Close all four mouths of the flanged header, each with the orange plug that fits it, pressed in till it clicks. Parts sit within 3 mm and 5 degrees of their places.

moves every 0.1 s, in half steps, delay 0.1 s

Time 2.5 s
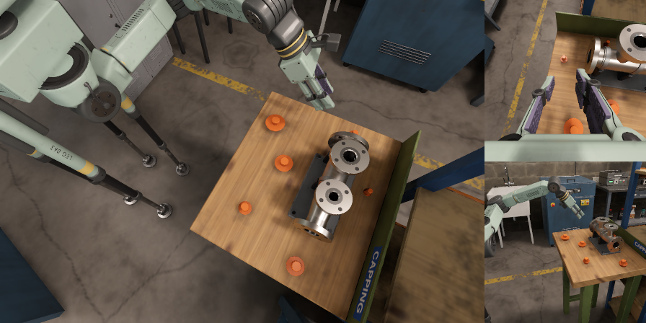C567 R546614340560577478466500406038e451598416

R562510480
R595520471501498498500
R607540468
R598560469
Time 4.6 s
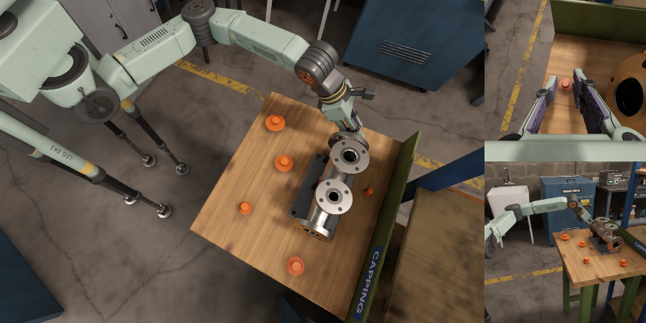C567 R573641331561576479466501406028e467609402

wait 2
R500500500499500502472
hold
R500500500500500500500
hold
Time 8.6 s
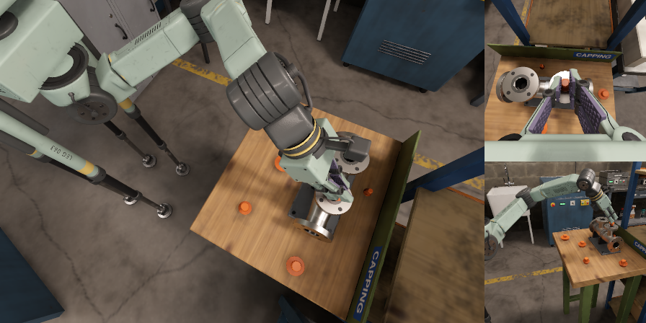C567 R539603278558577473458500409013e477585376

R500512500
R500512500
R500512500
R500512500
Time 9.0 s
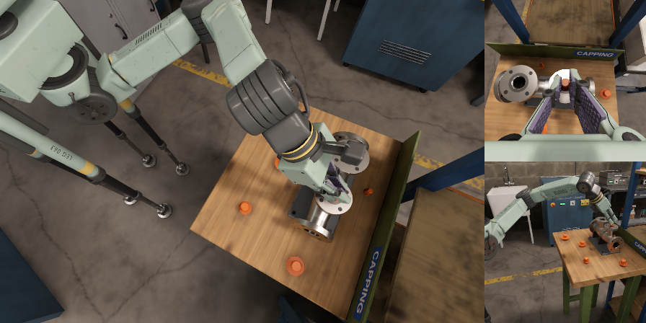C567 R539605278559577473458501409013e477586376

R500512500
R500512500
R502518501
R502522501
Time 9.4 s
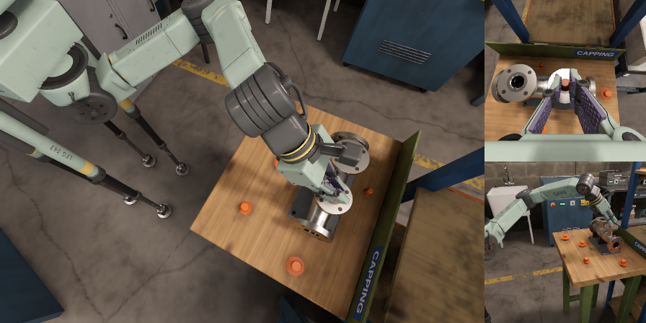C567 R539606278560576473458501409013e477587377

R502526501
R502530501
R502534501
R502540501
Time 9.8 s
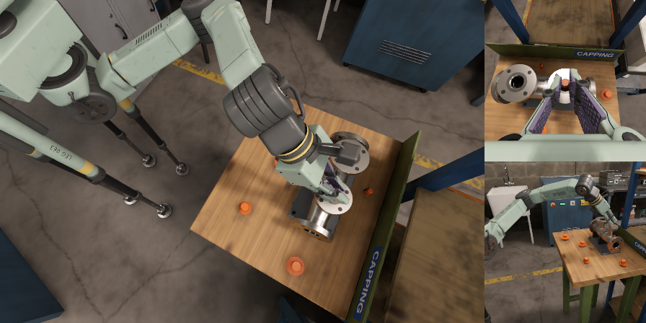C567 R539606278561574472458501409013e477587378

R502544501
R504504499500500500500
R504504499501500502500
hold
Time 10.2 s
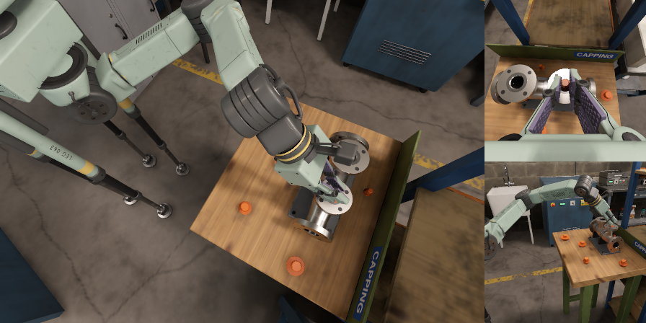C567 R539606278561574472458501409013e477587378

hold
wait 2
R502500499
R502496499
hold
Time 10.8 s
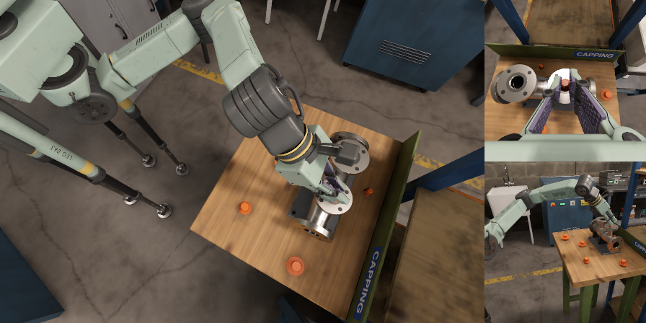C567 R539606278561575472458501409013e477587378

hold
R500500500
hold
hold
hold
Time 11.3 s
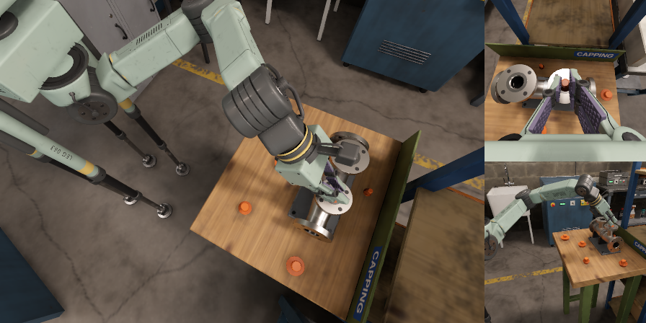C567 R539606278561574472458501409013e477587378

R500500500500500500510
R500500500500500500506
hold
hold
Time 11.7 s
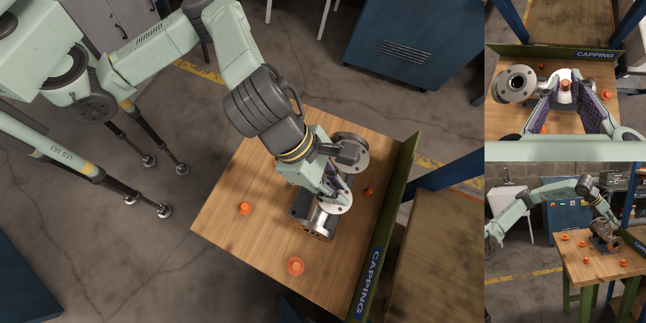C567 R539606278561574472458501409023e477587378

R500492500500500500524
R502472499
R496456484500502500500
R478452452500506500500
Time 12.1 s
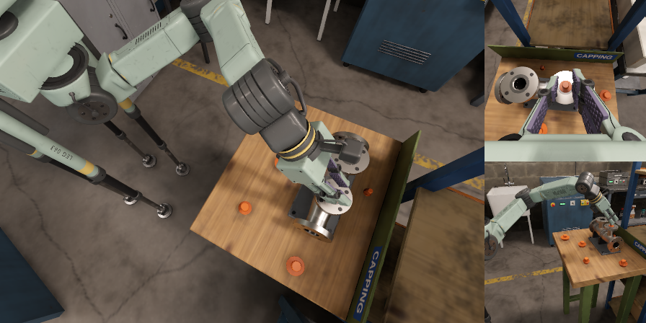C567 R539601277560574472457501410030e477584376

R461472423500512500500
R452516404501516502500
R453558402501518502500
R456588407501520502500
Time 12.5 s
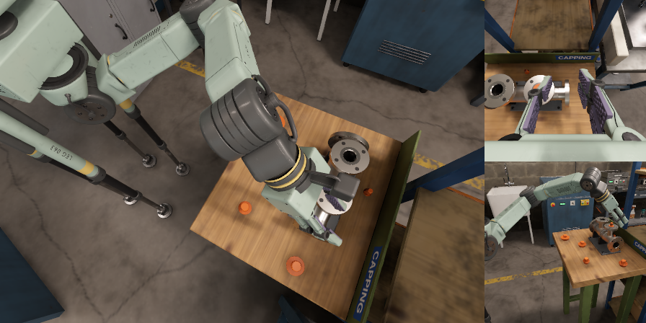C567 R530603259556576466448501415047e480583364

R461602423499518502500
R472608444499514502500
R483598464499510502500
R490572483499508502500
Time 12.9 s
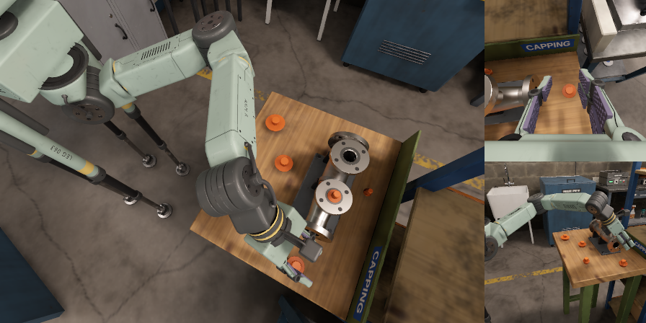C567 R524624246552576461439500420047e484592358

R495544495
R500520500
hold
R500500500
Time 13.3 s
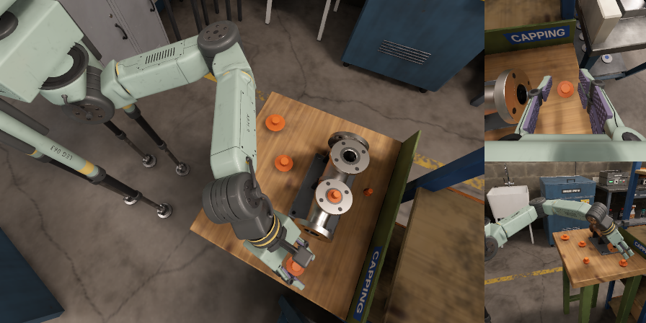C567 R523630245550577460438500422047e485596359

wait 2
R500514500
R499528502
R499542502
R498546501500500500490
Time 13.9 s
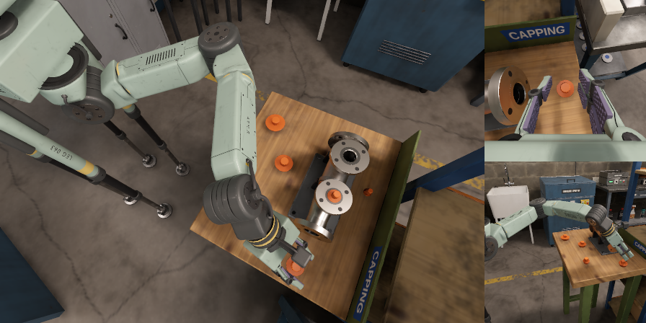C567 R523634245550576460438500422047e485598359

R498540499
R500524500
R500510500
hold
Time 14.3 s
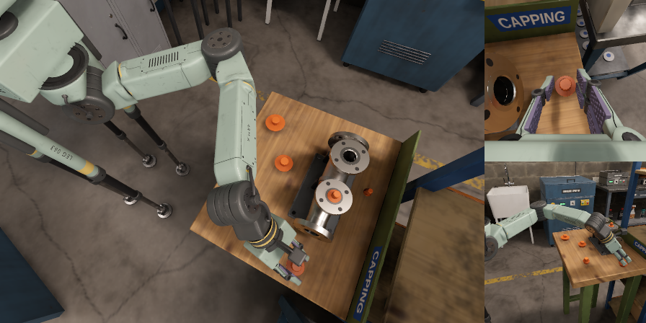C567 R523641245551576460438500422037e486601360

hold
R500500500
hold
hold
R500500500500500500474
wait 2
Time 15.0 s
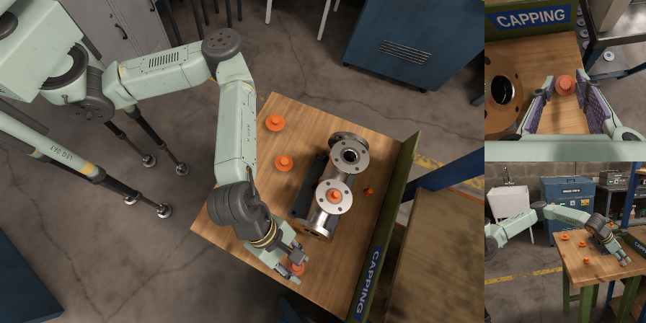C567 R523641245550576460438500422036e486601360

hold
hold
hold
hold
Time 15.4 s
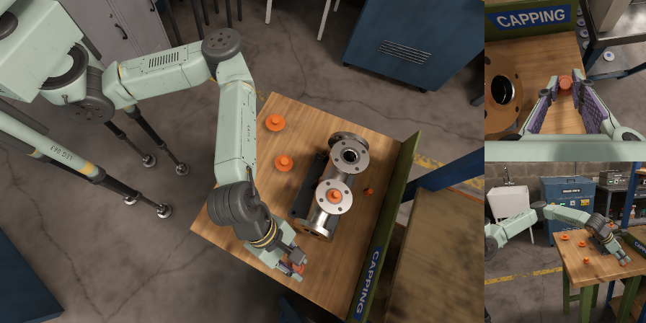C567 R523641245550576460438500422023e486601360

hold
hold
hold
hold
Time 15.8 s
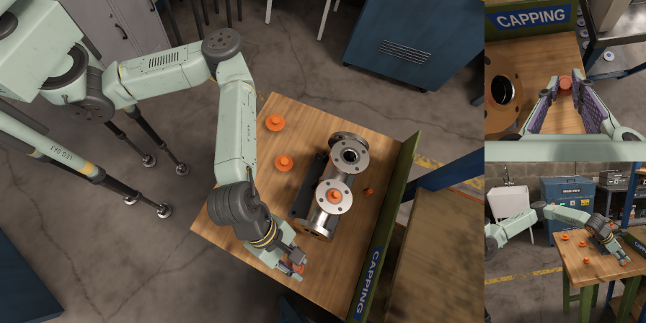C567 R523641245550576460438500422022e486601360

hold
R500484500
R500470500504502499500
R501462498521508498500
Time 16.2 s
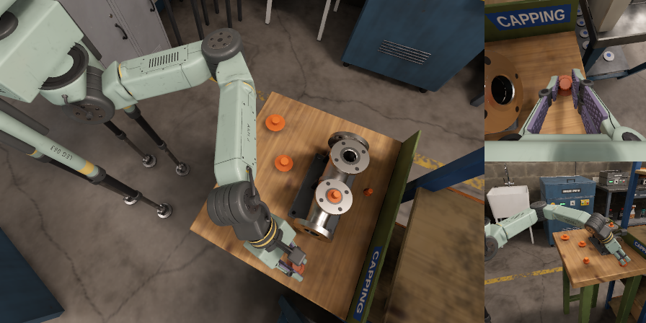C567 R523639245550577460438500422022e485599359

R501464496540516497500
R500470494557524497500
R499480496566528496500
R497486495568528496500
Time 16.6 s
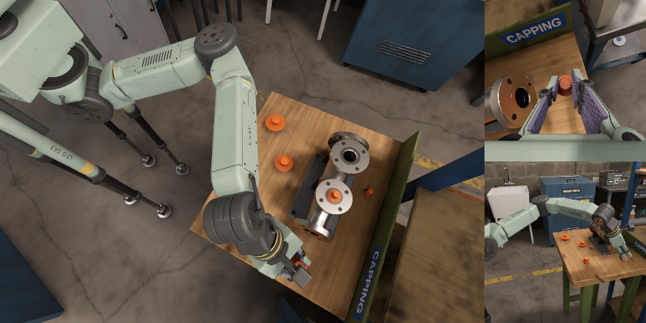C567 R523632244548585479428524435022e484587344

R499490498570528495500
R498494499570530495500
R499496502570530495500
R501500504568528496500
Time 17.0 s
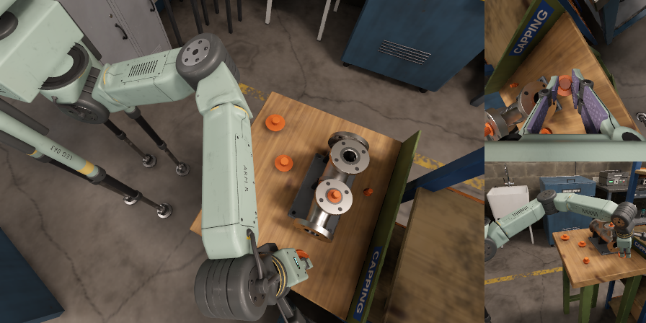C567 R523630244550586512419551471022e479580324

R502504507568528496500
R502506509568530494500
R503506511568530494500
R504504514559526496500
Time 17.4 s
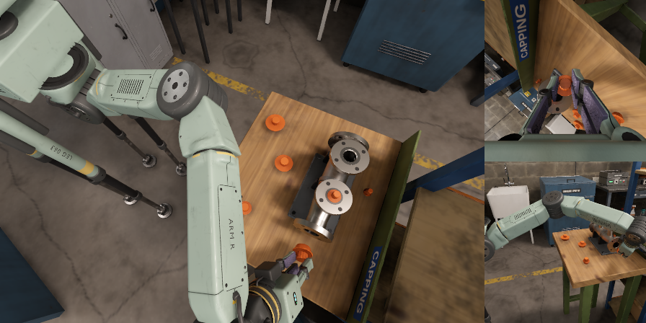C567 R523631246558571540420557516022e473580309

R506504516549520497500
R507504521530512498500
R509504519
R508500515502500501500
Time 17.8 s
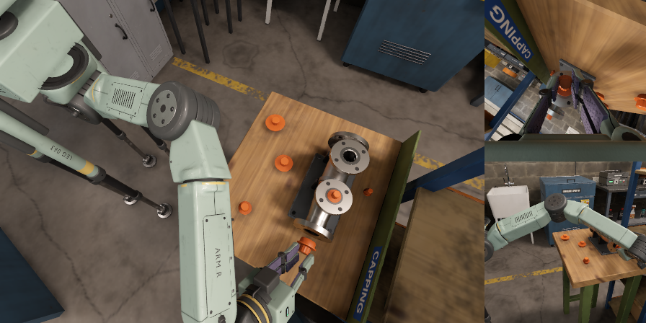C567 R524632249565556552424550542022e472580306

hold
R500500500500500500500
hold
hold
R503500505
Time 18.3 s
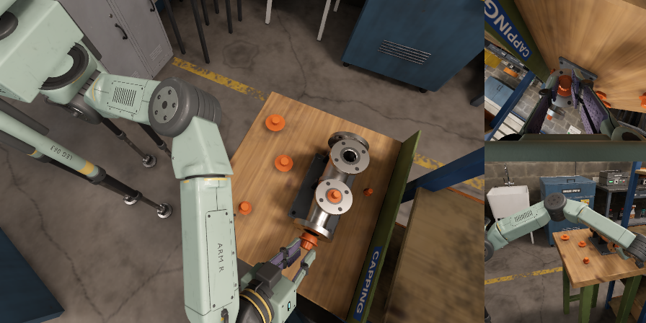C567 R525632250565556552424550542022e472580307

R506500508
R507500510
R506500510
R506500510
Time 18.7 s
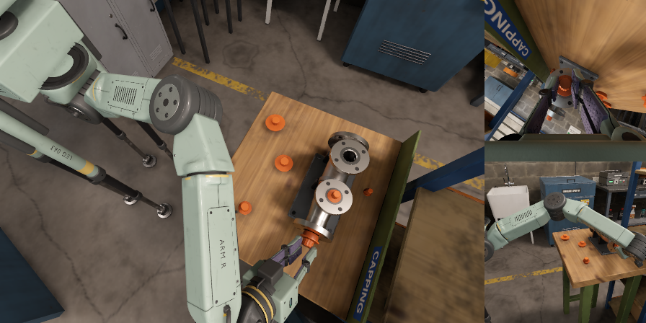C567 R526632252565556552424550542022e473580308

R506500510
R506500510
R507500512
R507500510
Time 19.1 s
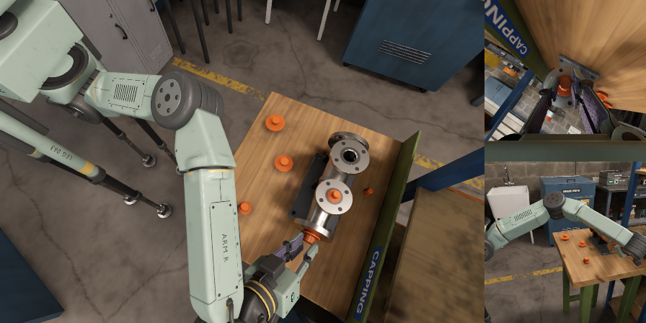C567 R527632254565556552424550542022e473579310

R507500512
R510500515500500500500
R511500520
R514502523
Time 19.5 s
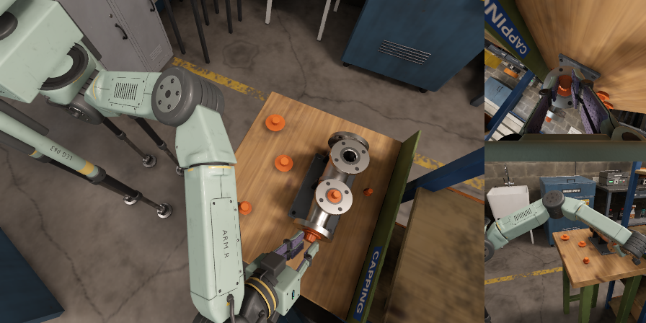C567 R527632254565556550424550542022e474579311

R516502525
R519502530
R520502533
R523502538
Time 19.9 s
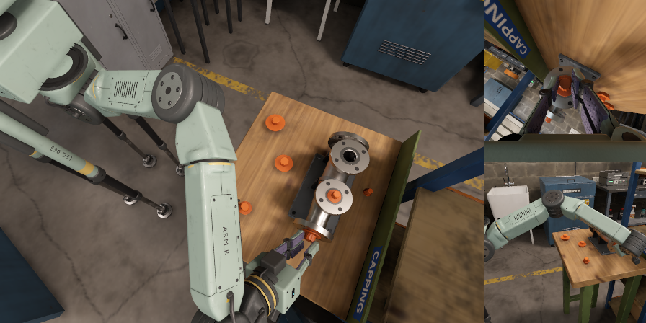C567 R528632255566557549425550542022e474578313

R524502540
R501500502500500500500 B500500500
hold
hold
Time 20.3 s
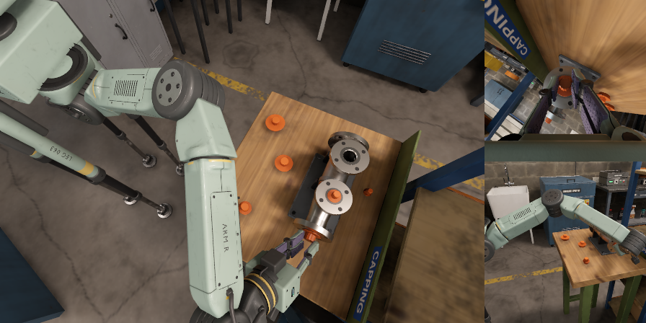C567 R528632255566558548425550543022e474578313

hold
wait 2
R499500502
R499500498
hold
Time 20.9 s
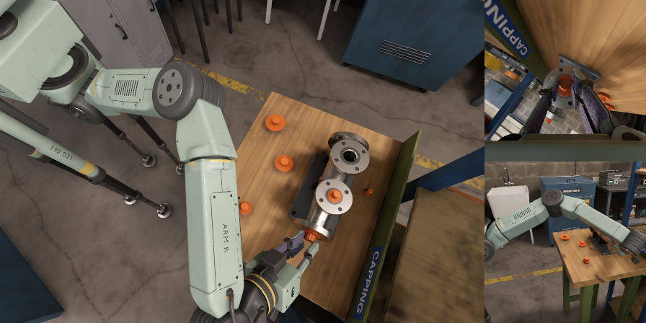C567 R528632255566558548425550543022e474578313

hold
R497500497500500500510
R497500495500500500506
R499500498
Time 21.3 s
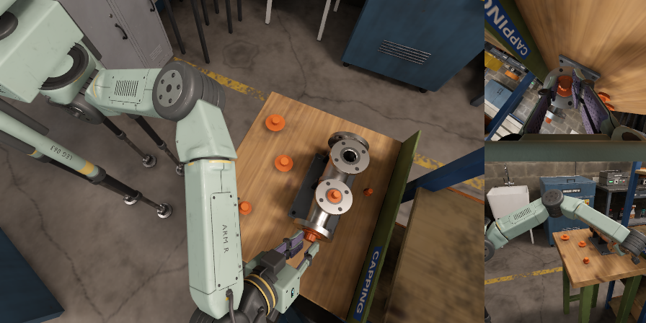C567 R527632254566558548425550543029e474578312

hold
R499500498500498500517
R492500485
R481500472496498499500
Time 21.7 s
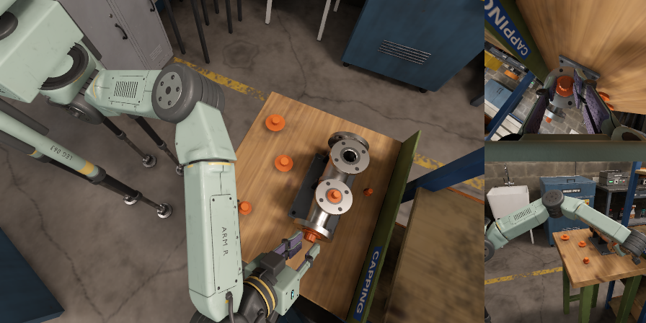C567 R526632253565558549424550542035e473579311

R461492468480488498500
R444482476459476497500
R444476501445466495500
R449478525439462495500
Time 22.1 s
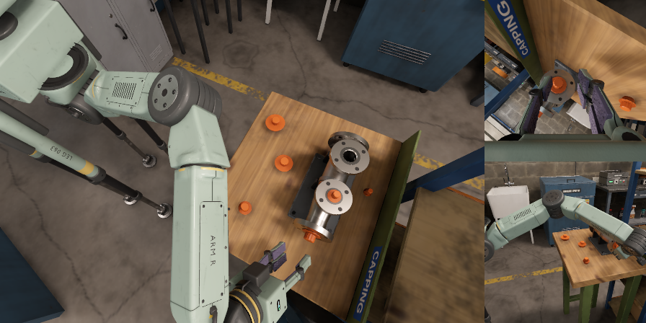C567 R516629249560568542421559516046e473577312

R456480540437460495500
R460480545437460495500
R464484546437458497500
R466486549435458496500e514498614
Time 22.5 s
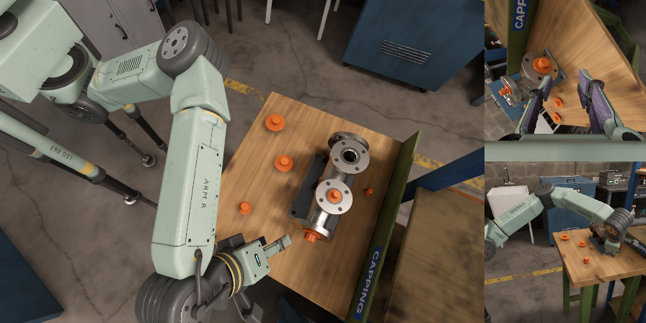C567 R508625257553581524426558466046e477572333

R465490550437460497500e521530616
R465492552437460495500e519544617
R465498557435458494500
R462504560435458494500
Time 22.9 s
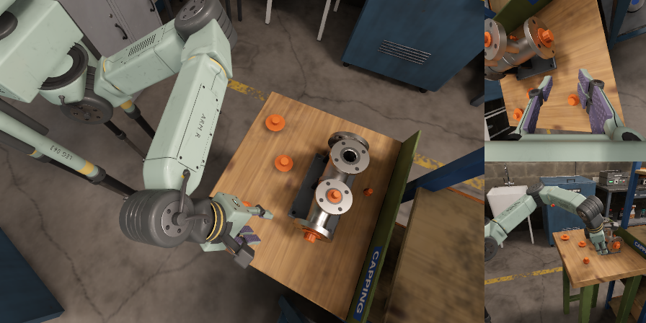C567 R500623268553585500444535424046e480578358

R463516558441462496500
R467526551449468498500
R480530536463476498500
R491528518479486500500
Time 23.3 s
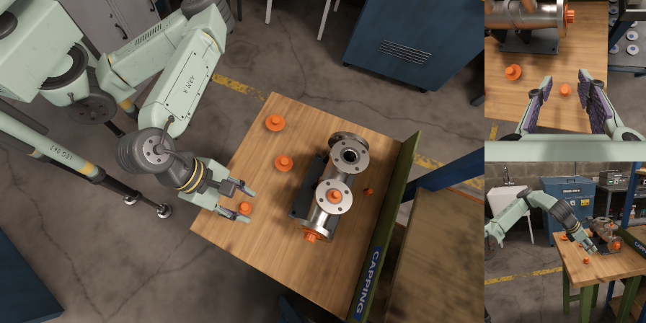C567 R494627278558579481465504406046e477587378

R496520505491494502500
hold
hold
hold
R499514502
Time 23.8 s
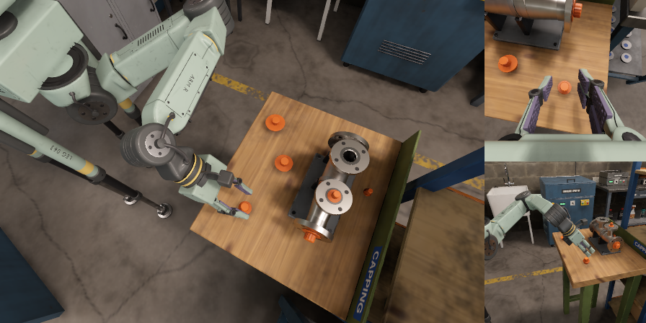C567 R493630279558579480467500405046e477589379

R501530502
R501544502
R501546502500500500491
R500538500
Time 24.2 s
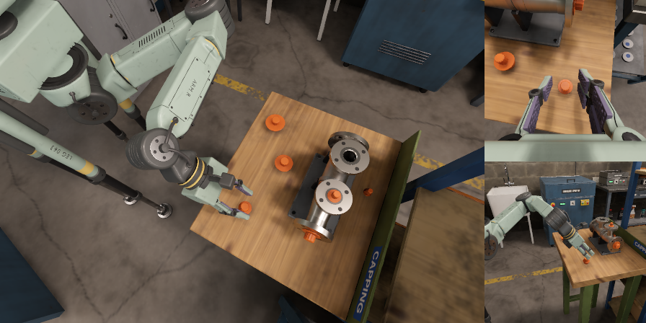C567 R493637279558579480468500405046e478593380

R500524500
hold
hold
R500500500
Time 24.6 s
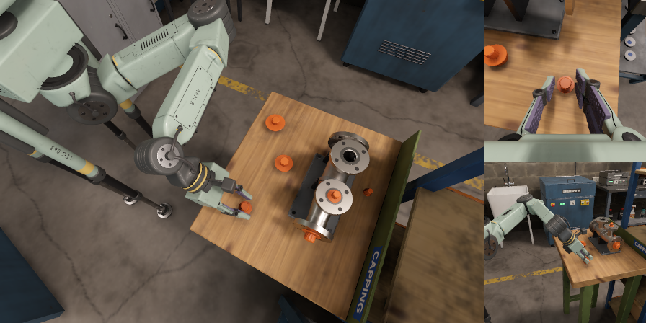C567 R493641280558579480467500405037e478594380

hold
R500500500
hold
hold
R500500500500500500473
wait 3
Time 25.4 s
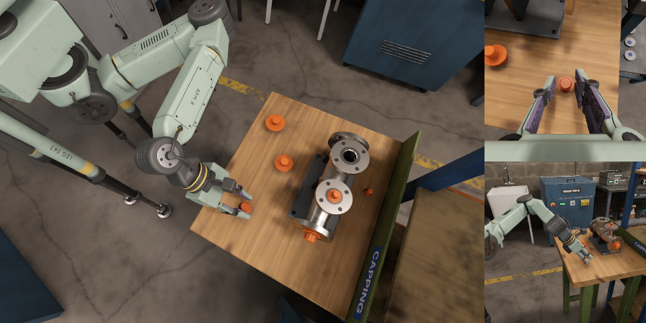C567 R493641280558579480467500405028e478594380

hold
hold
hold
hold
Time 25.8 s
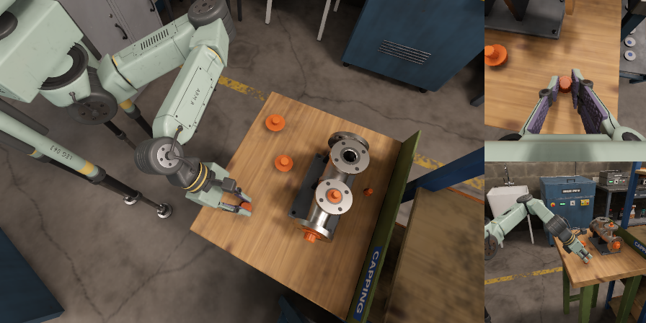C567 R493641280558579480467500405021e478594380

hold
hold
hold
hold
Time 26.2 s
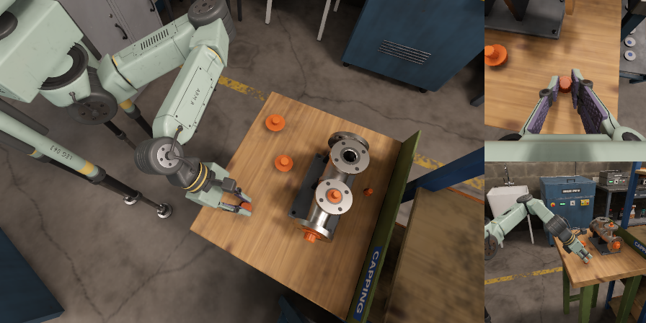C567 R493641280558579480467500405021e478594380

R500484500
R502462501
R512428503
R526402509
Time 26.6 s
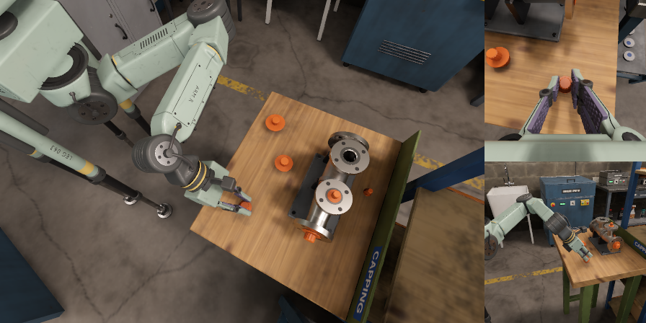C567 R494636280558579480467500405021e477591380

R553388519500498500500
R577394528
R597404533501498498500e485484517
R606414536501496498500e491490510
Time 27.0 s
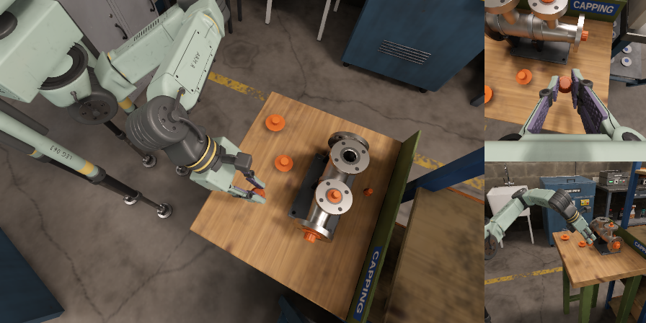C567 R506613284558579481468500405021e473585384

R614426538
R620436540
R625450543499498498500
R625464543499496498500
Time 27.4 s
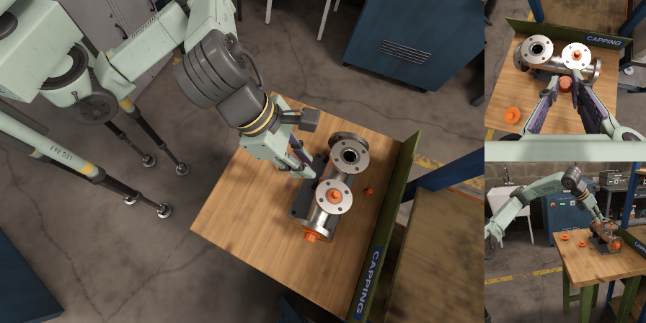C567 R530598292558580482470500405021e473583384

R606494536
R582522527501498496500
R548534515
R519534505
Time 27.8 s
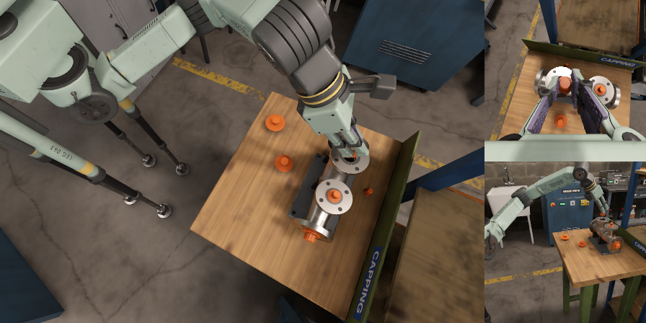C567 R551598299559579483472500404021e475586383

R500520500
R498510499
hold
hold
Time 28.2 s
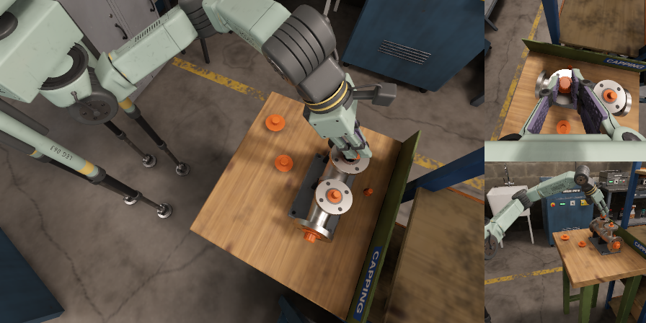C567 R551601300559579483471500404021e475588384

hold
R501504498
R501510498499500502500
R500514500
R500512500
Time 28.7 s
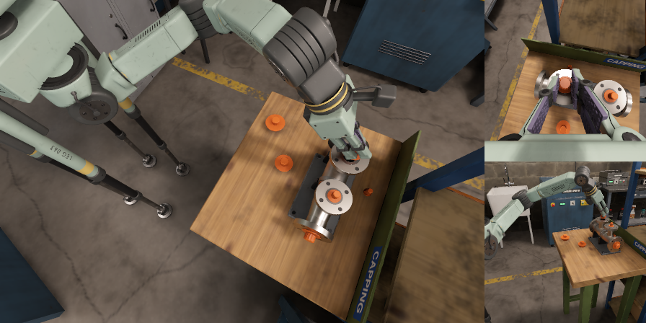C567 R552603299559579482471500404021e475588384

R500510500
R500512500
R500512500
R500514500
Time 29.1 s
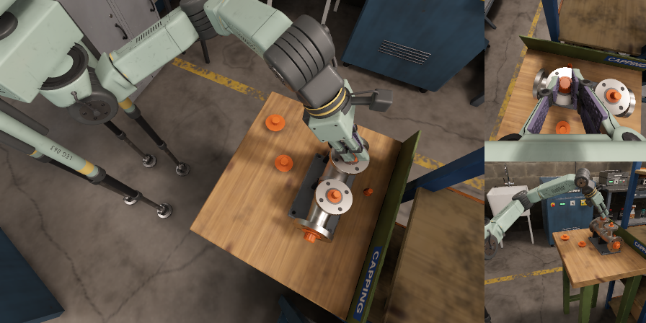C567 R552605300559579482472500404021e475590384

R500514500
R500512500
R501516498
R501522498
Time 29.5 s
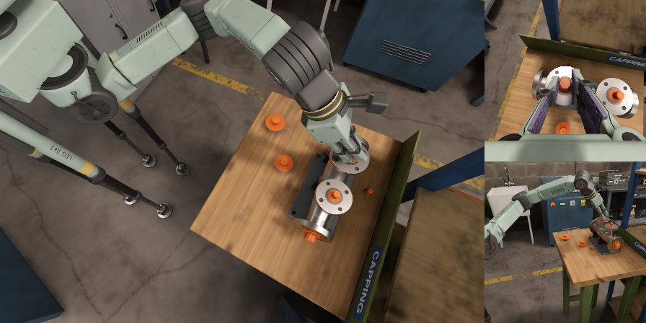C567 R551606300560578482472500404021e475590385

R501526498
R502532499
R502536499
R502540499
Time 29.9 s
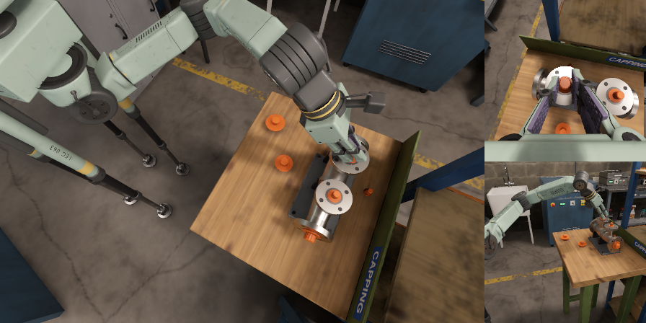C567 R551606300561577482472500404021e475591386

R502546499
R502504499500500500500
hold
hold
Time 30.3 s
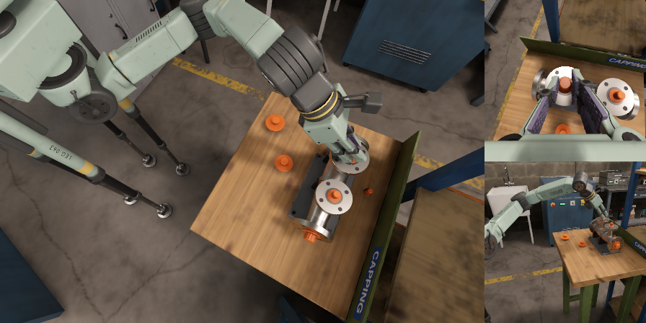C567 R551607300562576482472500404021e474591386

hold
hold
hold
R502500499
R502496499
